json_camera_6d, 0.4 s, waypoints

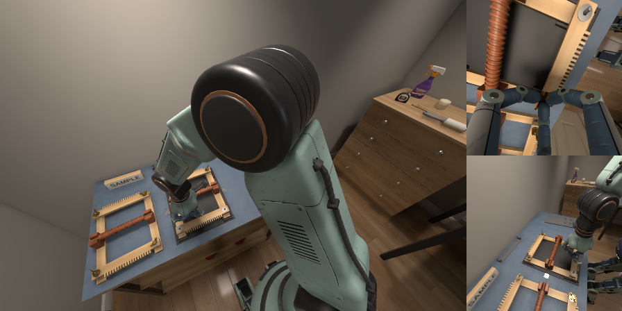R -165 223 629, 0 67 74, 25 72 -65, 8, tips 0 -15 133, 9 6 133, -9 5 132. Base. Camera 710, 0 -67 -74
{"arm": {"position": [-0.165, 0.223, 0.629], "rotation": [0.969, -0.187, 0.163, 0.247, 0.720, -0.649], "gripper": 0.008, "thumb": [0.000, -0.015, 0.133], "index": [0.009, 0.006, 0.133], "middle": [-0.009, 0.005, 0.132]}, "base": [0.000, 0.000, 0.000]}

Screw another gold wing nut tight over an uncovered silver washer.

{"arm": {"position": [-0.200, 0.249, 0.610], "rotation": [0.614, -0.588, 0.527, 0.790, 0.457, -0.409], "gripper": 0.000, "thumb": [0.000, -0.009, 0.129], "index": [0.003, -0.003, 0.126], "middle": [-0.007, 0.003, 0.131]}, "base": [0.000, 0.000, 0.000]}
